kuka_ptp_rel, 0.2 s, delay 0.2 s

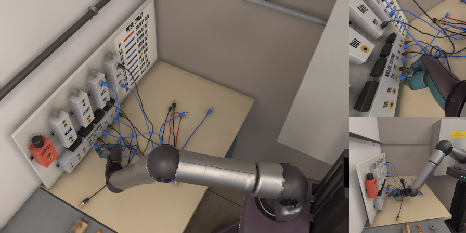R joints -11 77 -13 72 89 -44 51, 736 -127 61, 89 -24 -39, -34 -92 -21, 0, tips 14 37 124, 16 55 126, 6 44 70, -10 41 62, -22 40 56. Torso joints 789. Base. Camera 245 507 1280, 16 -57 -80, -96 -27 0

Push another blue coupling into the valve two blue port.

PTP_REL {A1 0.20, A2 0.19, A3 0.21, A4 -0.71, A5 0.30, A6 -0.09, A7 -0.70}
